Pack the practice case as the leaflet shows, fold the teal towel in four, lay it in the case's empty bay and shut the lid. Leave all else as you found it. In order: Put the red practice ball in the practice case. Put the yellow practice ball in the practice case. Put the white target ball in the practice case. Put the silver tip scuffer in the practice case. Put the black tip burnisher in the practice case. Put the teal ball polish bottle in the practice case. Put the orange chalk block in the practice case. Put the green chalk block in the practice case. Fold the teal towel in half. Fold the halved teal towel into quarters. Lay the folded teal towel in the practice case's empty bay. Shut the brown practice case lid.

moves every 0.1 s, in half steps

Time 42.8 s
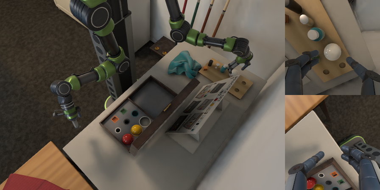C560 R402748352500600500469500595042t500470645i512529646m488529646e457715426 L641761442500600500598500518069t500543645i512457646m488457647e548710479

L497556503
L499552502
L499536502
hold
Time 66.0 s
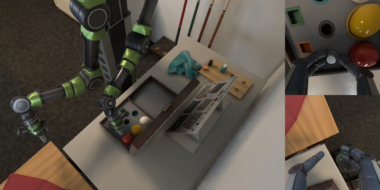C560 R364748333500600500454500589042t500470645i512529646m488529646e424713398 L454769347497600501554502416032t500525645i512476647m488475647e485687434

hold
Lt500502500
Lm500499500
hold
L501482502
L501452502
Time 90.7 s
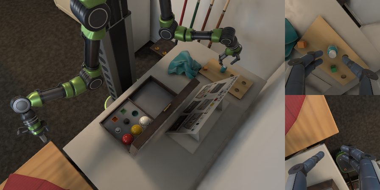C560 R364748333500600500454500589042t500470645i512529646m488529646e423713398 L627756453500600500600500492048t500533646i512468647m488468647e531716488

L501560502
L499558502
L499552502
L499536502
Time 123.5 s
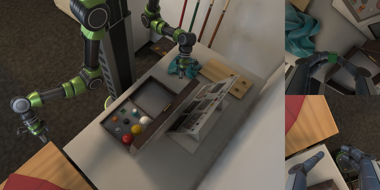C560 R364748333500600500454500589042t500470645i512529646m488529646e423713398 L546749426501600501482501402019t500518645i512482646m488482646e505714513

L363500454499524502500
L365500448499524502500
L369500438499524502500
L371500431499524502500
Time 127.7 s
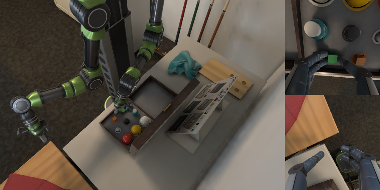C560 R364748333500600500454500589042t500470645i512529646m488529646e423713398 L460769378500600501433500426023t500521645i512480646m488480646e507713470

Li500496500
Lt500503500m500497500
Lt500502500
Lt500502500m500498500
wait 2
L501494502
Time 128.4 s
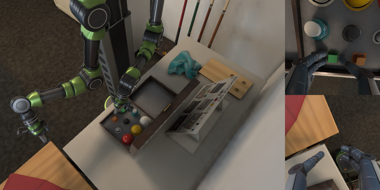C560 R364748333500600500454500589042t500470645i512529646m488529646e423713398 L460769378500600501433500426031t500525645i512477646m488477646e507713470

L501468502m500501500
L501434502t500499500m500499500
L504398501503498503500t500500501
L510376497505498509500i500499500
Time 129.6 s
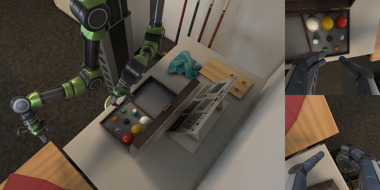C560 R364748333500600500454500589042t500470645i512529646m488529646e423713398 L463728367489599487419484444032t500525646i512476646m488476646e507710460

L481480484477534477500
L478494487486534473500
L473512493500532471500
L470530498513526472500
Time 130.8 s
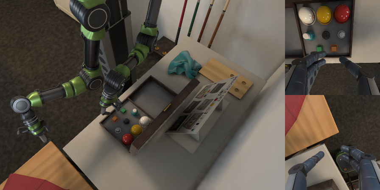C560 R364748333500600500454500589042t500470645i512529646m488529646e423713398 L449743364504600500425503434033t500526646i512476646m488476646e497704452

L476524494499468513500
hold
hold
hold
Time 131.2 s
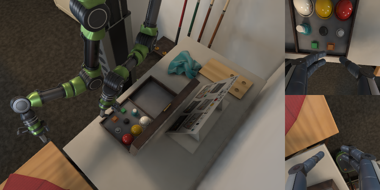C560 R364748333500600500454500589042t500470645i512529646m488529646e423713398 L446745363500600500433500426033t500526646i512476646m488476646e497704452

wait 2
R501494502 L501494502
R501482502e497482497 L501480502e500482500
R501464502e498466499 L501464502e500466500
R501454502e498452499 L501454502e500454500
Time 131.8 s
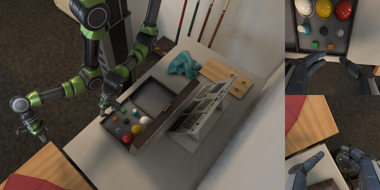C560 R364745333500600500454500589042t500470645i512529646m488529646e423712398 L446743363500600500432500426033t500526646i512476646m488476646e497702452

R501458502e498456499 L501460504e500456500
L501474504
hold
R501494502
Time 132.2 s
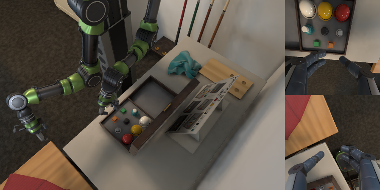C560 R364740333500600500454500589042t500470645i512529646m488529646e423706398 L446738363500600500432500426033t500526646i512476646m488476646e497697452

R501496502
hold
hold
hold
B497504500
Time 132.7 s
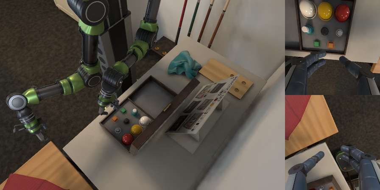C560 R364740333500600500454500589042t500470645i512529646m488529646e423706398 L446738363500600500432500426033t500526646i512476646m488476646e497697452

B491511500
B485519500
R501494510500500500500 B479526500
B473533499
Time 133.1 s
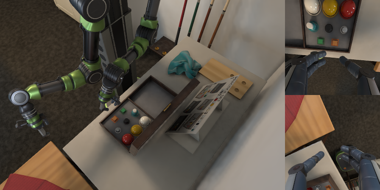C560 R365740341500600500453500589042t500470645i512529646m488529646e424706407 L447738371500600500432500426033t500526646i512476646m488476646e497697462

R500496508 B467539499
B463545499
B460549500
B458552499
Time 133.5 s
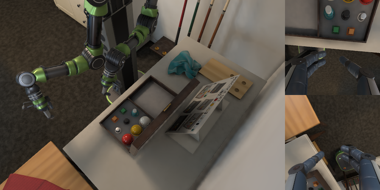C560 R366740365500600500454500589042t500470645i512529646m488529646e425706431 L448738396500600500432500426033t500526646i512476646m488476646e498697485

B456554499
B455555499
B456555500
B457553499
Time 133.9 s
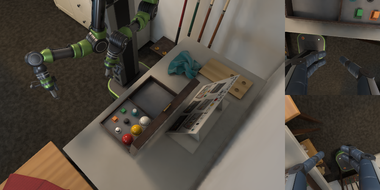C560 R367740395500600500454500589042t500470645i512529646m488529646e427706460 L449737425500600500432500427033t500526646i512476646m488476646e500697514

B459551499
B461547499
B465542500
B470536500
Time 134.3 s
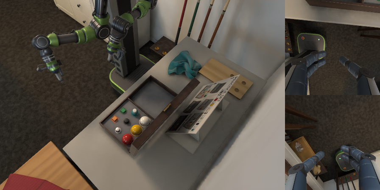C560 R368740422500600500454500589042t500470645i512529646m488529646e428706486 L450737452500600500432500427033t500526646i512476646m488476646e501697540

B476530500
B481524499
B487516499
B494508500
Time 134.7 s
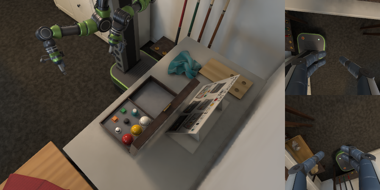C560 R369740435500600500454500589042t500470645i512529646m488529646e428706500 L451737465500600500432500427033t500526646i512476646m488476646e502697553

hold
hold
hold
hold
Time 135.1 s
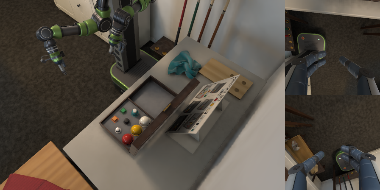C560 R369741435500600500454500589042t500470645i512529646m488529646e429706500 L451738464500600500432500427033t500526646i512476646m488476646e502697554

hold
hold
hold
hold
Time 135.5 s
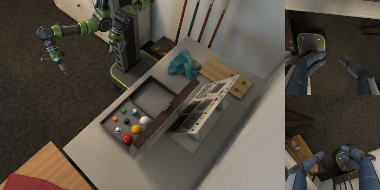C560 R369740436500600500454500589042t500470645i512529646m488529646e429706500 L452737465500600500432500427033t500526646i512476646m488476646e503697554

hold
hold
hold
hold
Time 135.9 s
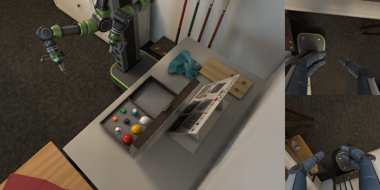C560 R369740435500600500454500589042t500470645i512529646m488529646e429706500 L451738465500600500432500427033t500526646i512476646m488476646e503697554

R532496503503502495500 L523494506t500504500i500495501m500495501
R566496504506502490500 L543490507
R604494506510504485500 L567486510500502500500i500496500m500496500
R626492510514502482500 L579484513
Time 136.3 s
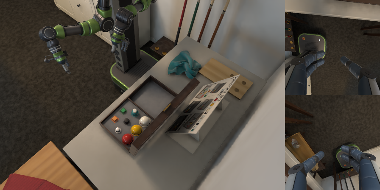C560 R377740436504600503455499589042t500470645i512529646m488529646e432707502 L457737466500600500432500427041t500529646i512472647m488472647e505698556

R639492513516498483500 L588480517
R642492516515492486500 L591480520500502500500
R641494514514484492500 L593480522501502502500
R641498512513474496500 L594482523
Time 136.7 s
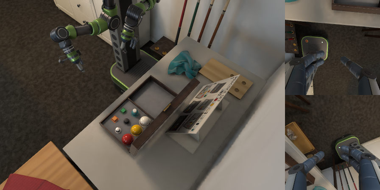C560 R400739438511599511452495588042t500470645i512529646m488529646e441709507 L471734468499600500431499428041t500530646i512471646m488471646e511701560

R633502508511464503500 L596482525501504502500
R626506506508458508500 L596484525
R623506503507454509500 L596486525501502502500
R625506500507454509500 L594488525501502504500
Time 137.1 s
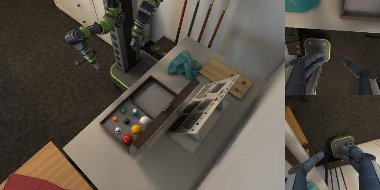C560 R421740438504598519435488575042t500470645i512529646m488529646e448709512 L486731472498600500430498429042t500530646i512471646m488471646e517704564

R632504502508460506500 L595490527
R638504503509464504500 L595490527500502500500
R642506502508466500500 L595492527498504499500
R643508499506466498500 L595494529497504497500
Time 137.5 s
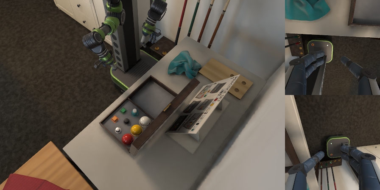C560 R442741438496597524421482558042t500470645i512529646m488529646e449709515 L502730476496600500429497430042t500530646i512471646m488471646e522705569

R640512496503462495500 L595496529495504495500
R635514493500458494500 L595498529494502493500
R627516493498454494500 L594500530494502493500
R619516494498452492500 L594506530496500493500
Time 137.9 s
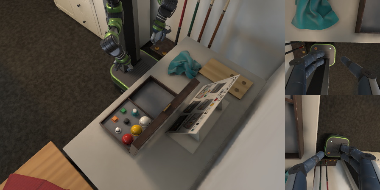C560 R464743437492597524409483539042t500470645i512529646m488529646e449709514 L517729480499600497428497431042t500530646i512471646m488471646e525707574

R613518497496450493500 L593512528496498493500
R608518499495450491500 L593520528
R604518502493452491500 L591524526498496494500
R603518504493452491500 L590530525499494496500
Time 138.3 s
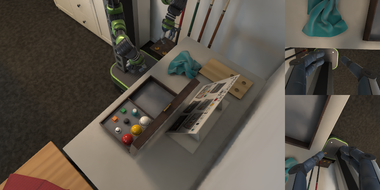C560 R482746436489597519402486512042t500470645i512529646m488529646e450709509 L532732484502600495428498430042t500530646i512471646m488471646e528708578

R602518509493452491500 L588536525501490498500
R601518513493452491500 L586540526501488498500
R600516517493452490500 L584544526502488499500
R600516522493452490500 L582548527502486499500
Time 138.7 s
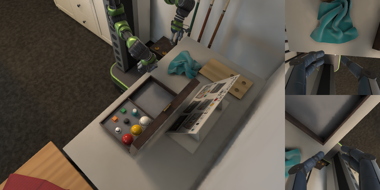C560 R498749437488599513401490486042t500470645i512529646m488529646e453709506 L546738487503600496432499426042t500530646i512471646m488471646e529708581

R601516528493452490500 L578550528502486501500
R602516530493452490500 L577554530502486501500
R601518536493452490500 L573556531503484503500
R599520541494452487500 L571556532505484503500
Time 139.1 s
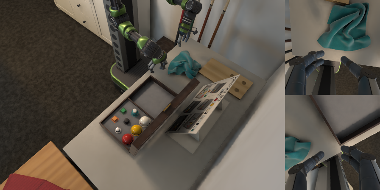C560 R515752442491599506408494460042t500470645i512529646m488529646e457708503 L559747492502600497439499421042t500530646i512471646m488471646e531708583

R600520545494452487500 L563556532504486501500
R597520550494452487500 L552554529502488501500
R591524551494456487500 L538554525502490501500
R580530548497460488500 L528554517501492502500
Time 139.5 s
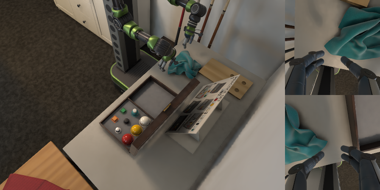C560 R531756449496600501422498438042t500470645i512529646m488529646e461708501 L568756496500600500444500417042t500530646i512471646m488471646e532708584

R553546535498472492500 L518554512
R528556519 L508550506
R508546508 L501536504
R501526504
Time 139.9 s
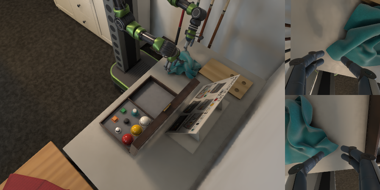C560 R538764453499600500430499429042t500470645i512529646m488529646e464707501 L571764498499600500446499416042t500530646i512471646m488471646e532708584

hold
hold
hold
hold
hold
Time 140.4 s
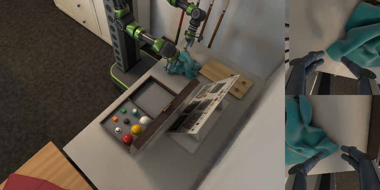C560 R538765453500600500430499429042t500470645i512529646m488529646e463707501 L570765498500600500446500416042t500530646i512471646m488471646e532708584

L498500501
R498498501
hold
L498498501
R498500501
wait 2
R499516504 L498516499
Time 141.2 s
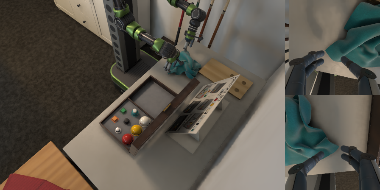C560 R538765453500600500430499429042t500470645i512529646m488529646e463707501 L570765497500600500446500416042t500530646i512471646m488471646e532708584

R500534506501500498500 L495534497502500499500
R498546509 L495546497
R498548507 L495546497
R499544504 L498542499
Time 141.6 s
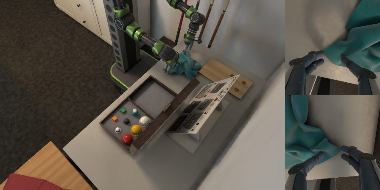C560 R538772454500600501430501429042t500470645i512529646m488529646e463707501 L570772497500600501446500416042t500530646i512471646m488471646e532708583

R499538502 L498536501
R499526502 L499524502
hold
L499506502
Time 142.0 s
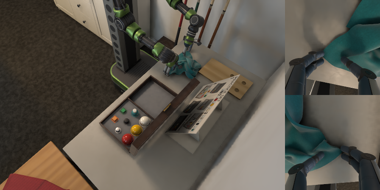C560 R538776454501600500430501429042t500470645i512529646m488529646e464707501 L570776497500600500446500416041t500530646i512471646m488471646e532708583

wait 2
Lt500501500
Rt500505500i500495500m500495500 Lt500495500i500504500m500505500
hold
Li500504500
